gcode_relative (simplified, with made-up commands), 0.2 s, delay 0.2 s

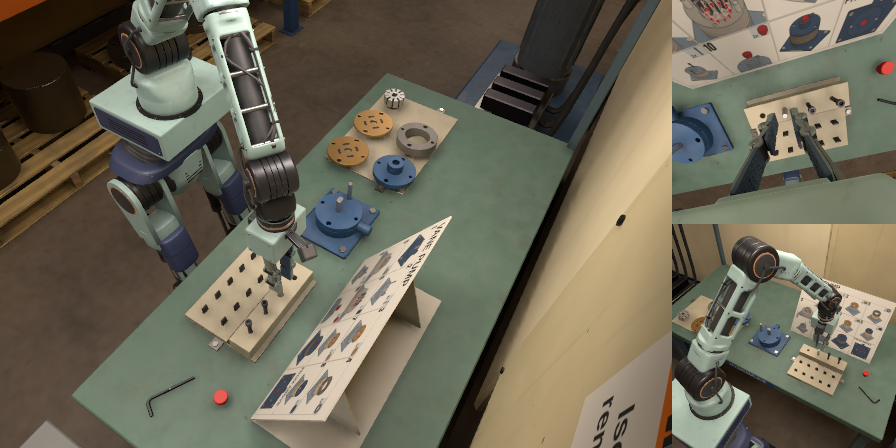R 483 -210 106, 1 0 -100, -1 -100 0, 25. Base. Camera 809 -616 924, -29 55 -78, 86 51 4

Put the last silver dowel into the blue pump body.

G91 G1 X0.2 Y0.0 Z-13.0
